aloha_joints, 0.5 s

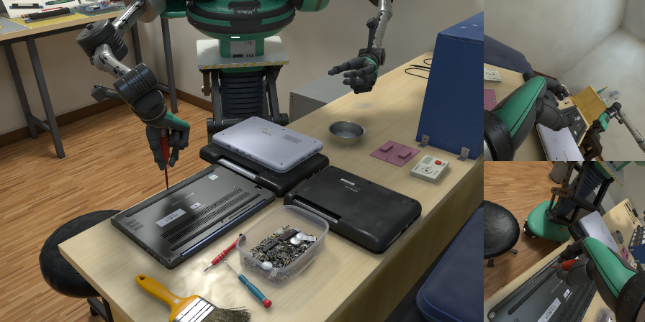R joints 71 35 -59 67 88 -108 -126, 528 -228 89, 17 -2 -98, -88 44 -16, 9, tips 16 33 124, 24 59 125, 6 56 125, -10 43 56, -22 42 51. L joints -66 58 32 138 41 22 95, 363 211 207, 37 -93 -2, -93 -36 -3, 42, tips 15 -18 124, 23 -75 126, 6 -75 125, -10 -40 66, -21 -39 60. Torso joints 227. Base. Camera 1373 -137 584, -85 8 -51, 11 99 -2
[-1.158, 1.021, 0.551, 2.403, 0.716, 0.386, 1.656, 0.44, 0.015, -0.018, 0.124, 0.023, -0.075, 0.126, 0.006, -0.075, 0.125, -0.010, -0.040, 0.066, -0.021, -0.039, 0.060, 1.238, 0.614, -1.026, 1.161, 1.540, -1.887, -2.191, 0.10, 0.016, 0.033, 0.124, 0.024, 0.059, 0.125, 0.006, 0.056, 0.125, -0.010, 0.043, 0.056, -0.022, 0.042, 0.051, 0.227, 0.000, 0.000, 0.000]

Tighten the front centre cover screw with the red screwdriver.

[-1.156, 1.022, 0.550, 2.403, 0.717, 0.384, 1.655, 0.44, 0.015, -0.018, 0.125, 0.023, -0.075, 0.126, 0.006, -0.075, 0.125, -0.010, -0.041, 0.066, -0.021, -0.039, 0.060, 1.161, 0.677, -0.938, 1.239, 1.566, -1.744, -1.834, 0.01, 0.017, 0.049, 0.119, 0.022, 0.049, 0.122, 0.006, 0.053, 0.124, -0.010, 0.044, 0.056, -0.021, 0.042, 0.050, 0.227, 0.000, 0.000, 0.000]
